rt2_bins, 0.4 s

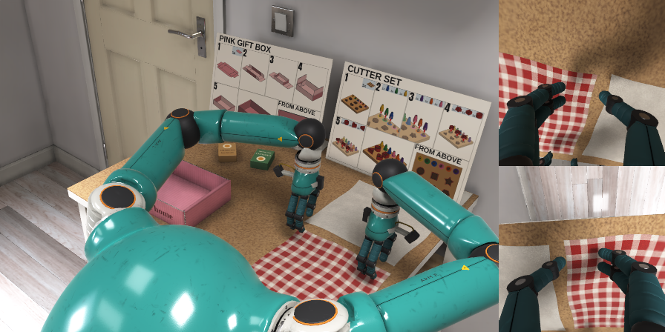R 522 -118 38, 0 0 -100, -100 1 0, 48, tips 0 -33 146, 12 32 147, -12 32 147. L 530 91 58, 0 0 -100, 99 16 0, 49, tips 0 34 146, 12 -32 147, -12 -32 147. Base. Camera -402 -522 897, 65 55 -53, 65 -76 0

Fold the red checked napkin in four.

0 128 128 120 128 128 128 185 128 134 126 128 124 127 128 124 127 126 126 115 128 128 102 188 128 122 126 128 132 127 128 132 127 128 128 128
